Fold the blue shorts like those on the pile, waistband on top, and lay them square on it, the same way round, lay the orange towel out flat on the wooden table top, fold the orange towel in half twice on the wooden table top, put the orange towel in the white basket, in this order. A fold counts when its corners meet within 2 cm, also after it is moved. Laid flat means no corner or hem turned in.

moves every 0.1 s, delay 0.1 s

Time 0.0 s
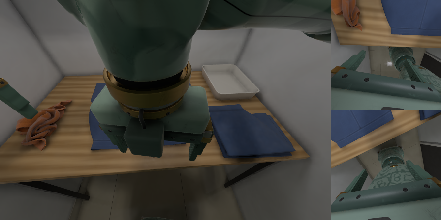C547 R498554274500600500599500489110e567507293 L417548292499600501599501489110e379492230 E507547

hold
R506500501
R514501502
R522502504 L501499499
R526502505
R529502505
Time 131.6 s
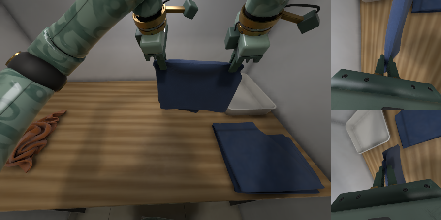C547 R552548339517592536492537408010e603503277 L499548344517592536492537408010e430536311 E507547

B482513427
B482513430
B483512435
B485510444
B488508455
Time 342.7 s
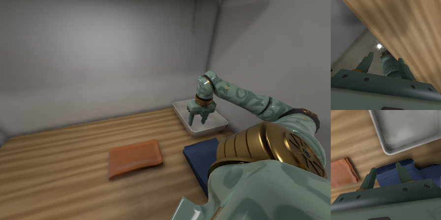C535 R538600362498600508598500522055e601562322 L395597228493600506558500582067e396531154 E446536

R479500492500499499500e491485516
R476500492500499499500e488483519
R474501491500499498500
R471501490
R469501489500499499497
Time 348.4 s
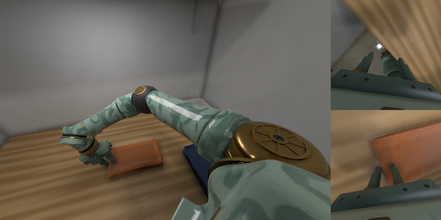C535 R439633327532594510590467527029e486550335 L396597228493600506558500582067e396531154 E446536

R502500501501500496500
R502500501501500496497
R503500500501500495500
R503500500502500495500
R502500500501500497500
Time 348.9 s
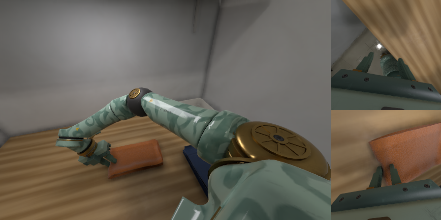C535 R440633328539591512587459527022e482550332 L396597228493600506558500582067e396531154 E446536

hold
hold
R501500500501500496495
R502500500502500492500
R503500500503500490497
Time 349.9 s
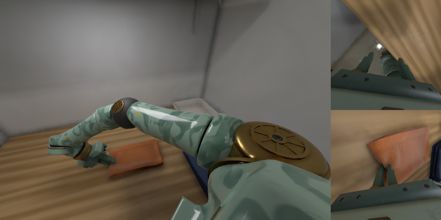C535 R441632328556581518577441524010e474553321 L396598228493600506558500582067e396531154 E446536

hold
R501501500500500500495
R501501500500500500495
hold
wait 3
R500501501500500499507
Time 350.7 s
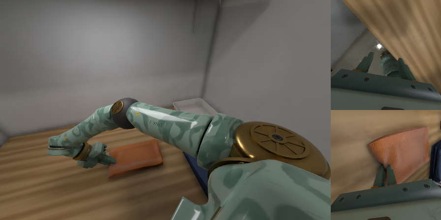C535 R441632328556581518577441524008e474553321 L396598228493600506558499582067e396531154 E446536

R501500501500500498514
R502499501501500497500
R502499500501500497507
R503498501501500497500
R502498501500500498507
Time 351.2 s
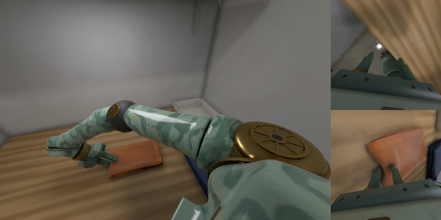C535 R441632328560578519574437523028e472554318 L395597228493600506558500582067e396531154 E446536

R503498501
R503499501500500502500
R503500501498500507500
R503501501497500512500
R503502501496500514500
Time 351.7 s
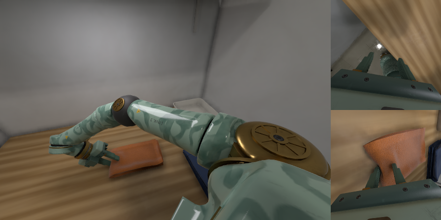C535 R443631329556581517577441524035e475551322 L396597228493600506558499582067e396531154 E446536

R502502500496500514500
R501503500496500514500
R501503500496500513500
R501503500497501510500
R501502500498501507500
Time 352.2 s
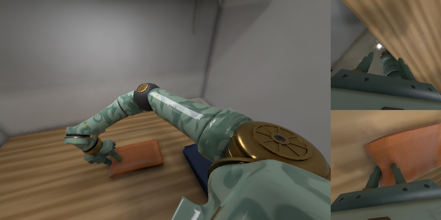C535 R444633329534594511589465528035e487548337 L396597228493600506558499582067e396531153 E446536

hold
hold
hold
R501500500500500500495
R502500500
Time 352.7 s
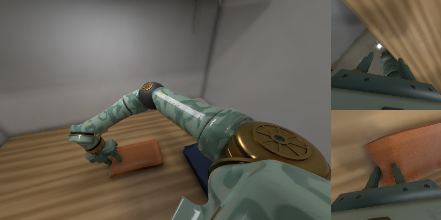C535 R444633329530595509591469527035e491549339 L396598228493600506558499582067e396531154 E446536

R503500501500500499497
R503500501500500498492
R502500500500500497496
R502500500501500497497
R502500500502500496500
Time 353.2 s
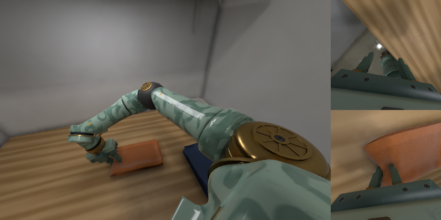C535 R445633329533594510590466527024e490548339 L396597228493600506558499582067e396531154 E446536

R502500500501500496500
R502500500501500497500
hold
hold
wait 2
R501500500501500496496
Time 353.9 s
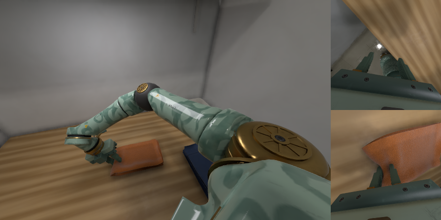C535 R445633329537592512588461527021e488548337 L396597228493600506558499582067e396531154 E446536

R502500501502500492490
R502500500503500490495
R502499500503500490493
R502499500502500493493
R502500500501500497494
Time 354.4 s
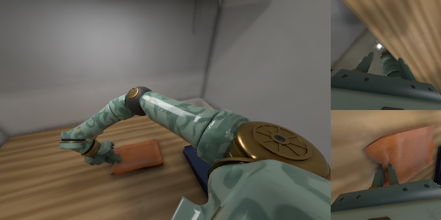C535 R446633330549586515582448525013e481549330 L396598228493600506558500582067e396531154 E446536

R501500500500500499495
R501500500500500499495
R501500500500500500495
R501500500500500500500
hold
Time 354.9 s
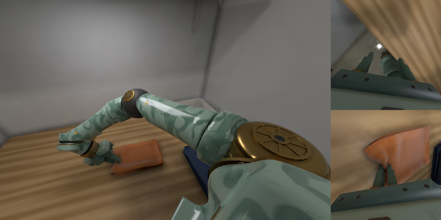C535 R446633330552584516580446525010e480550329 L396598228493600506558499582067e396531154 E446536

hold
R501497500
R502492500500500501500
R503489500499500502500
R503487501499500502500
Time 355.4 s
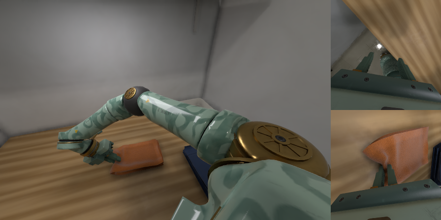C535 R446630330551585516581447525010e481548330 L396598228493600506558499582067e396531154 E446536

R503487501500500502500
R504486501500501502500
R505485501499501503500
R507484502499500503500
R508484502499500503500
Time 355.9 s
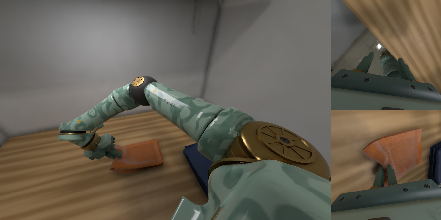C535 R448624330547587515583451525010e486542335 L396598228493600506558499582067e396531154 E446536

R508483502498500504500
R510483503498500505500
R512482503499500505500
R513482503499500504500e524491514
R513482504498501504500
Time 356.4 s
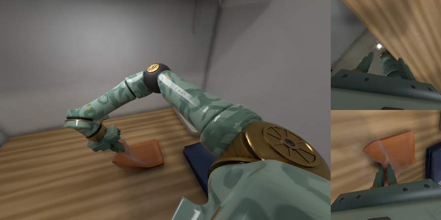C535 R454614332539591513587459527010e495535342 L396597228493600506558499582067e396531153 E446536

R514482504498501505500
R515482504498500506500
R515482504498500506500
R515482504498500506500
R515482504498500507500
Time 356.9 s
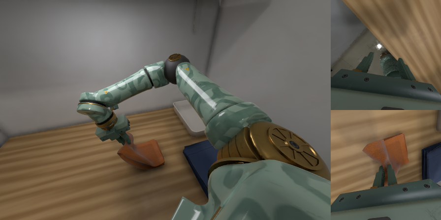C535 R461604335529595509591469528010e510530349 L396597228493600506558499582067e396531153 E446536

R515482504498500508500
R516483505498500507500
R517483505498500507500
R517483504497500507500
R516484504497500507500
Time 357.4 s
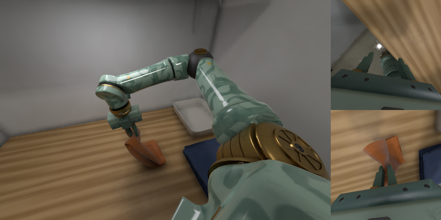C535 R469596337517598506594482529010e528527353 L396597228493600506558499582067e396531153 E446536

R516484505498500508500
R516484505498500508500
R516485504497500508500
R516486504497500509500
R516487504497500509500
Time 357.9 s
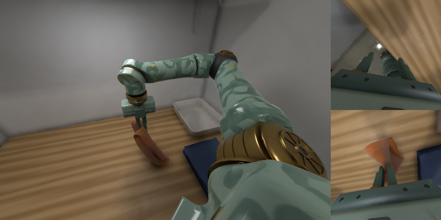C535 R478587340501600500596499529010e547528354 L396597228493600506558499582067e396531153 E446536

R515487504498500508500
R514486504498500508500
R513486503498500508500
R512487503498501507500
R510487503498501506500
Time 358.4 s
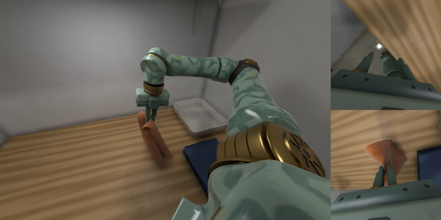C535 R485580342486599496595514529010e565534351 L396597228493600506558499582067e396531153 E446536

R509487503498501505500
R508487502498502505500
R507488501499502505500
R506489501499501504500
R505490502499501504500
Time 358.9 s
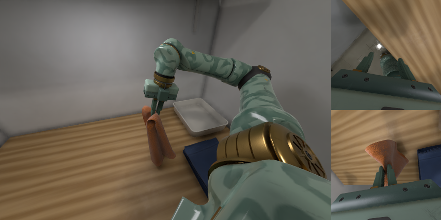C535 R490573344476597494593524526010e573538348 L396597228493600506558499582067e396531153 E446536

R505491502499501503500
R503495500499501502500
R501498500
R500499500500500501500
hold
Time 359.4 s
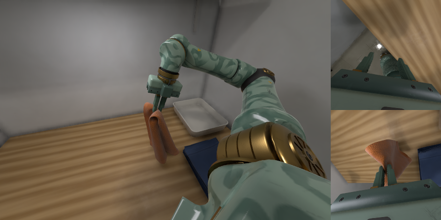C535 R492570344472596492593529524009e576539346 L396597228493600506558499582067e396531153 E446536

hold
hold
hold
hold
hold
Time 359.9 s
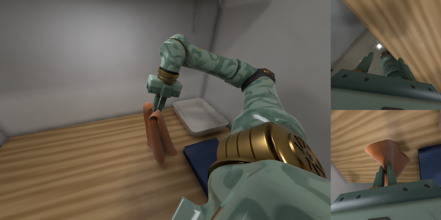C535 R492570344472596493593529524009e576540346 L396597228493600506558500582067e396531153 E446536

hold
hold
hold
hold
hold
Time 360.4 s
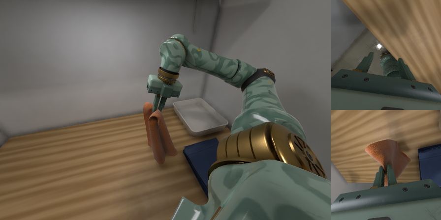C535 R492570344472596493593529524009e576540346 L396597228493600506558500582067e396531153 E446536

hold
hold
hold
hold
hold
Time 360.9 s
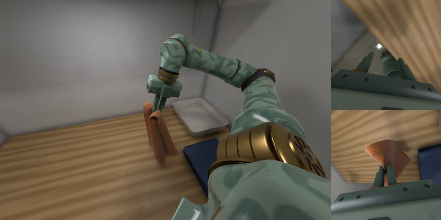C535 R492570344472596493593529524009e576539346 L396597228493600506558500582067e396531153 E446536

hold
hold
hold
hold
hold
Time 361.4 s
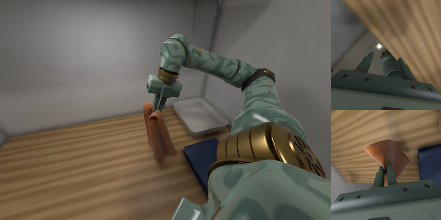C535 R492570344472596493593529524009e576539346 L396597228493600506558500582067e396531153 E446536

hold
hold
hold
hold
hold
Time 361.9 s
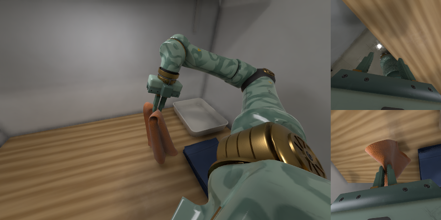C535 R492570344472596493593529524009e576539346 L396597228493600506558500582067e396531153 E446536

hold
hold
hold
hold
hold
hold
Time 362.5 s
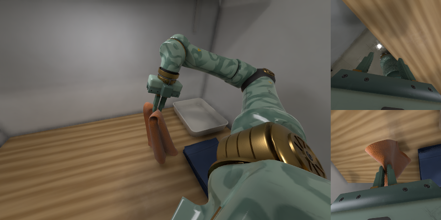C535 R492570344472596493593529524009e576540346 L396597228493600506558500582067e396531153 E446536

hold
hold
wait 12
R500498500
R501496500500501501500
R501494500500502501500
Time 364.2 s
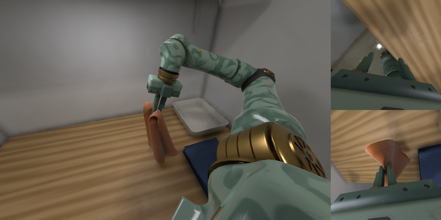C535 R492570344472596493593529524009e576539346 L396597228493600506558500582067e396531153 E446536

R502492501500502501500
R502490502500502501500
R502489502500503500500
R502488502500503500500
R503488503500504501500
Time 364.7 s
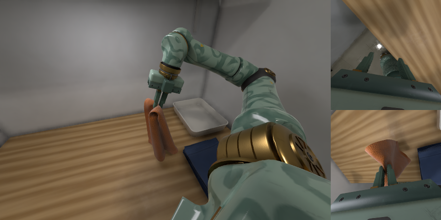C535 R492565345471596494593530521010e576539346 L396597228493600506558500582067e396531153 E446536

R504487504500504501500
R505487504500505501500
R506488504501505501500
R506490506501505501500
R507492507500507501500
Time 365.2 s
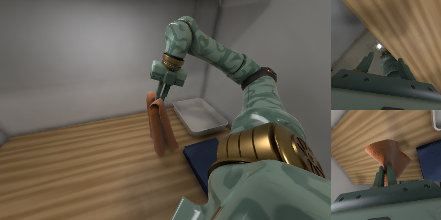C535 R494559347470595496594531514010e577538346 L396597228493600506558500582067e396531153 E446536

R509494508500509501500
R510494509501511501500
R512494509501512500500
R513495511501512500500
R515495512501512501500
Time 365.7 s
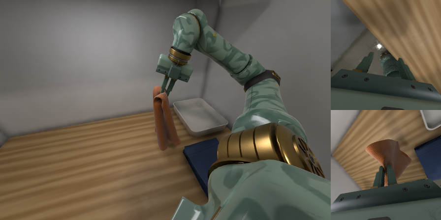C535 R499555352468595504595532498009e579540345 L396597228493600506558499582067e396531153 E446536

R517495513501512501500
R518496514500513501500
R518497514500513501500
R519497514501513501500
R520497515501514501500
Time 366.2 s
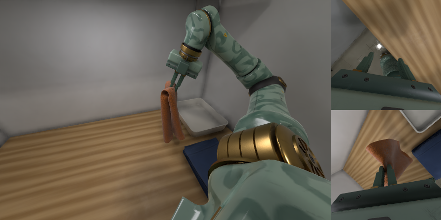C535 R507553359468594511592534479009e584544342 L396597228493600506558499582067e396531153 E446536

R520498515501514501500e505509496 Le501500500
R519499514501513500500
R519499514502513500500
R520499514502514500500
R520499514501514501500e509499493
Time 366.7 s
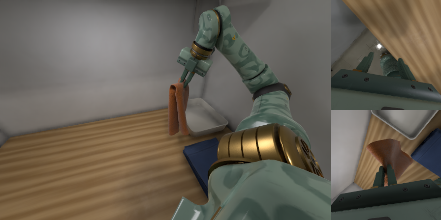C535 R519552368471593522582536456009e587548339 L396597228493600506558499582067e396531153 E446536

R520500514501513500500
R520500515502513500500
R520499514502513500500e509499493
R520499514502513500500e509498493
R520499514502513500500e509497493
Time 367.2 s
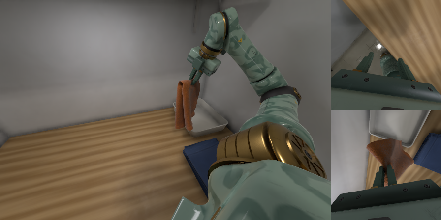C535 R528553376476592530570538440009e592549335 L395598228493600506558500582067e396531154 E446536

R520499513501513501500e508496492 Le500498500
R519499512502512501500e508497491
R518500512502512500500e506496493
R518499512501512500500e505493494
R518499511501511500500e505493494
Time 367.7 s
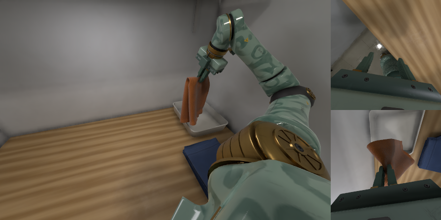C535 R540553384484591538553541425009e596546331 L396598228493600506558500582067e396531154 E446536

R517499510502511500500e505494494
R515500510502511500500e505496495
R514501509501510500500e505493494
R514502509501509500500e505494494
R513502508502509500500e503498496
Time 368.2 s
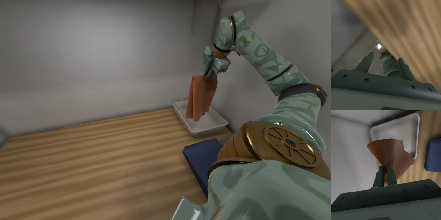C535 R548553390492590543537542417009e599543328 L395598228493600506558500581067e396531154 E446536

R512502507502509500500e503497496
R511503506501508500500e503496496
R510503506501507500500e502497497
R509503505501506500500e502497497
R508503505501506500500e502496497
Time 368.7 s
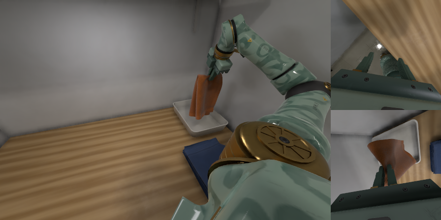C535 R555555394499589545524544414009e601541325 L396597228493600506558500582067e396531154 E446536

R507502504501505500500
R505501503501504500500
R504501502500503500500e501495498
R503501501500502500500
hold
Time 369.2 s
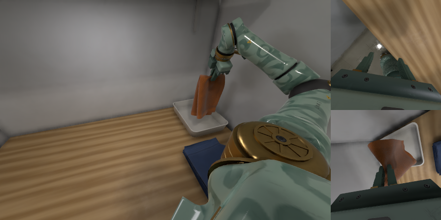C535 R558556397503589546518545412009e601539324 L396597228493600506558500582067e396531154 E446536

R501499499500501501500
R500499500
hold
hold
hold
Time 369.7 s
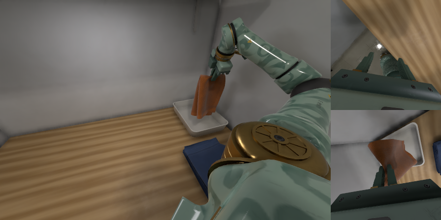C535 R558556397503589546516545412009e601539324 L396597228493600506558500582067e396531154 E446536

hold
hold
hold
hold
hold
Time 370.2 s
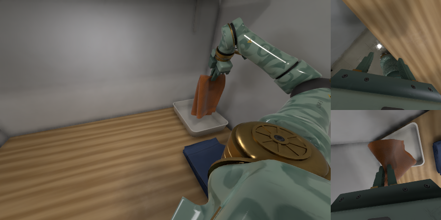C535 R558556397503589546516545412009e601539324 L396597228493600506558500582067e396531154 E446536

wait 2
R501501499
R502502499
R502504500
R503506500500501500500
R504507500
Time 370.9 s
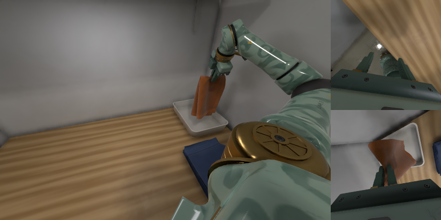C535 R559557397503589546516545412009e602539323 L396597228493600506558500582067e396531154 E446536

R504508499
R505509500
R505510500500501500500
R506510500
R506510499500501501500
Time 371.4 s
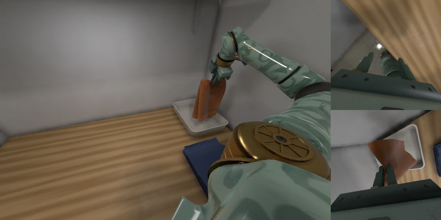C535 R561563397504589546516545412009e604541321 L396597228493600506558500582067e396531154 E446536

R506510499500501501500
R506510499500502500500
R506510497
R506508495
R506507494
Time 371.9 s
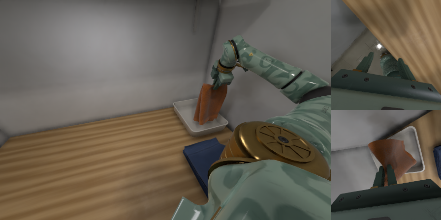C535 R564568397505589546514545412009e605543318 L396597228493600506558500582067e396531154 E446536

R506506495
R505506495500501500500
R504505495e502506496
R503503496
R503501498
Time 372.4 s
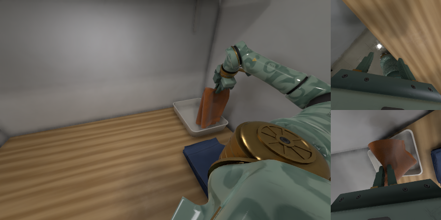C535 R567572394505589546514545412009e608545314 L396597228493600506558500582067e396531154 E446536

R502501498500501500500
hold
hold
R500499500
hold
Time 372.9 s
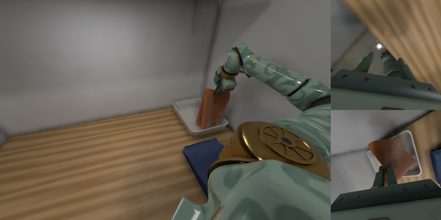C535 R568573393506588546513545412009e608545314 L395598228493600506558500582067e396531154 E446536

hold
hold
hold
hold
hold
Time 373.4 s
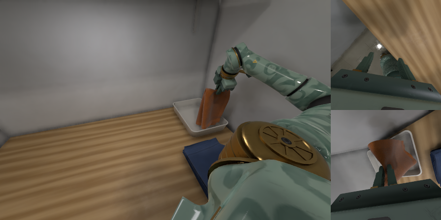C535 R568573393506588546513545412009e608545314 L395598228493600506558500582067e396531154 E446536

hold
hold
hold
hold
hold
